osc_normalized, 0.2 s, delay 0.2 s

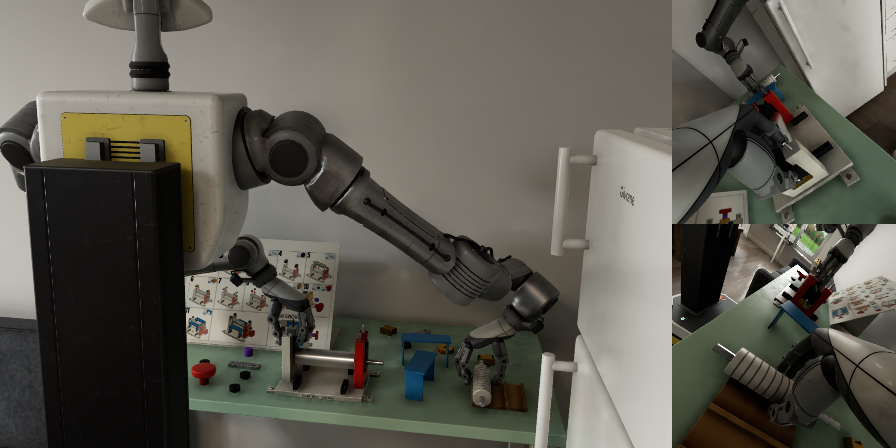R 449 -592 38, 0 0 -100, 2 100 0, 47, tips 13 19 134, 25 82 136, 6 83 135, -11 82 132. L 428 -147 104, 0 -1 -100, 3 100 -1, 22, tips 15 -31 134, 25 -69 135, 7 -69 135, -11 -69 131. Base. Camera -1015 -509 707, 96 17 -21, 18 -98 1

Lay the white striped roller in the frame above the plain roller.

[-0.002, 0.004, -0.008, 0.000, 0.000, 0.000, 0.60, -0.002, 0.040, -0.020, -0.002, -0.010, -0.011, 0.000, 0.016, -0.008, 0.000, 0.006, -0.003, 0.000, 0.002, 0.001, 0.000, 0.000, 0.000, 0.86, 0.000, 0.000, 0.000, 0.000, 0.000, 0.000, 0.000, 0.000, 0.000, 0.000, 0.000, 0.000, 0.000, 0.000, 0.000]
